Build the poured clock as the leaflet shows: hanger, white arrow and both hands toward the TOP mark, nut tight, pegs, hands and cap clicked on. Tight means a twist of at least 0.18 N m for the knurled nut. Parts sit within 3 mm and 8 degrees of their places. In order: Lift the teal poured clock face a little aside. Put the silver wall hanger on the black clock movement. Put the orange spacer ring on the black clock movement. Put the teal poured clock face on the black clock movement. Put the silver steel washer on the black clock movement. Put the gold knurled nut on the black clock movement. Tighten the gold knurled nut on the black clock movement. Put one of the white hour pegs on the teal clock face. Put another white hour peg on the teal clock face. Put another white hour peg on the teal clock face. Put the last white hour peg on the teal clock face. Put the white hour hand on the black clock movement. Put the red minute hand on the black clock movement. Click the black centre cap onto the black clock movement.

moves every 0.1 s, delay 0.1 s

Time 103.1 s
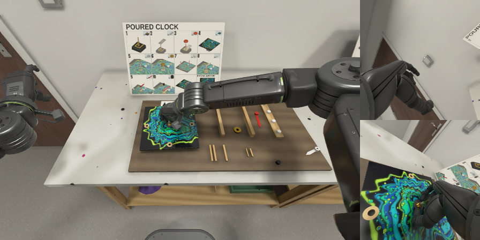C550 R492614342500600499423501563012t514522591i514555592m505538553r491536547l482535543e579547310 L399571345472557577520582446045t513500602i513421603m505463562r492466555l482467551e372555238 E500550

R500497499
R499498499
hold
R500500499
R501501499
hold
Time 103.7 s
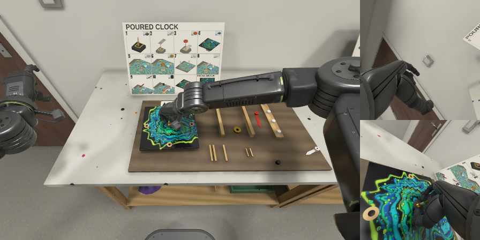C550 R491614342500600499423501563012t514522591i514555592m505538553r491536547l482535543e579547310 L399570345472557577520582446045t513500602i513421603m505463562r492466555l482467551e372555238 E500550

R501502499
hold
R501502499
hold
R500501500
R500500501
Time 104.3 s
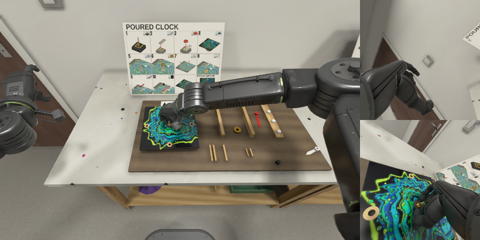C550 R491614342500600499423500563012t514522591i514555592m505538553r491536547l482535543e579547310 L399570345472557577520582446045t513500602i513421603m505463562r492466555l482467551e372555238 E500550

R501500501
R502499500
R501498500
hold
R500500499
hold
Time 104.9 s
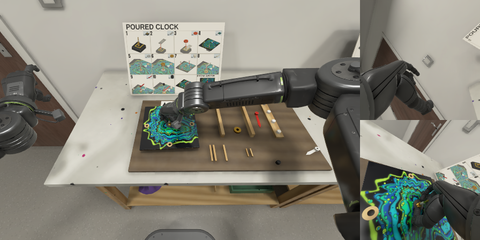C550 R492614342500600499423501563012t514522591i514555592m505538553r491536547l482535543e579547310 L399571345472557577520582446045t513500602i513421603m505463562r492466555l482467551e372555238 E500550

R501501498
R501501499
R501502499
R501501499
R502500499
R503499498
hold
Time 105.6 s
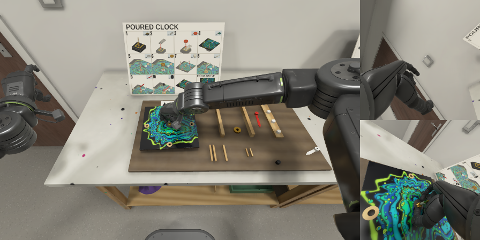C550 R492614342500600499423500563012t514522591i514555592m505538553r491536547l482535543e579547310 L399570345472557577520582446045t513500602i513421603m505463562r492466555l482467551e372555238 E500550

R502498498
R501498497
hold
R500500498
hold
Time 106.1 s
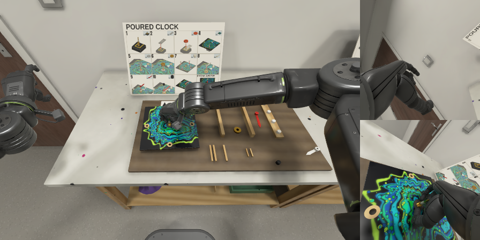C550 R492614342500600499423501563011t514522591i514555592m505538553r491536547l482535543e580547310 L399570345472557577520582446045t513500602i513421603m505463562r492466555l482467551e372555238 E500550

R501501499
hold
R502502499
hold
R501502499
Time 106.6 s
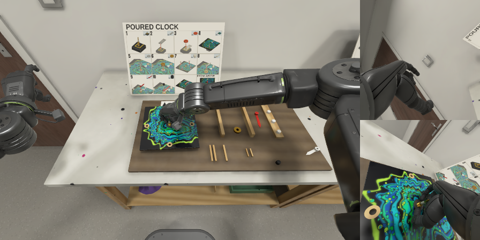C550 R492614342500600499423500563011t514522591i514555592m505538553r491536547l482535543e580547310 L399570345472557577520582446045t513500602i513421603m505463562r492466555l482467551e372555238 E500550

hold
R500500498
hold
hold
R501500499
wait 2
R499499499
R498499499
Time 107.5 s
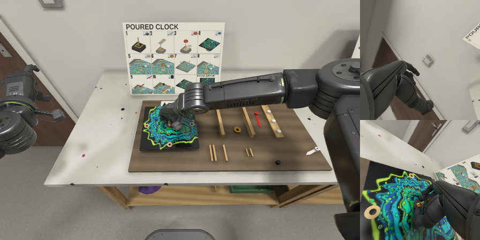C550 R492614342500600499423501563011t514522591i514555591m505538553r491536547l482535543e580548310 L399570345472557577520582446045t513500602i513421603m505463562r492466555l482467551e372555238 E500550

hold
R498498499
R500497500
R501498500t502506497i501493498
R501499500
